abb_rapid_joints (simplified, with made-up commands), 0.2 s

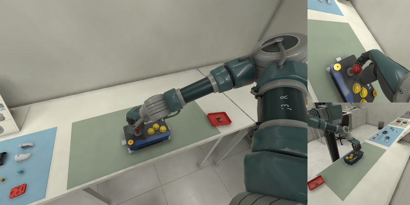R joints 109 47 -130 125 -136 42 -108, 472 -75 101, 0 -1 -100, 87 50 0, 28, tips 15 26 124, 24 69 125, 6 69 125, -10 40 66, -21 39 59. Torso joints 689. Base. Head -20 46. Camera 129 -31 609, 65 -24 -72, -34 -94 0
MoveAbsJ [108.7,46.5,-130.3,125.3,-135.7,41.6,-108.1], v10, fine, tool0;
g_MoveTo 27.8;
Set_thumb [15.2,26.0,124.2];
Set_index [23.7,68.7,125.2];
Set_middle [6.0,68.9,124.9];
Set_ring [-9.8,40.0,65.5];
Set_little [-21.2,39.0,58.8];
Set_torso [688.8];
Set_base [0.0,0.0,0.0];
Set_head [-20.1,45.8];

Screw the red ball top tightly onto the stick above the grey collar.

MoveAbsJ [106.2,47.0,-127.2,125.8,-136.5,45.8,-105.5], v80, fine, tool0;
g_MoveTo 11.6;
Set_thumb [18.2,53.0,114.2];
Set_index [21.7,54.7,121.2];
Set_middle [6.0,55.9,119.9];
Set_ring [-9.8,40.0,63.0];
Set_little [-20.1,38.8,56.4];
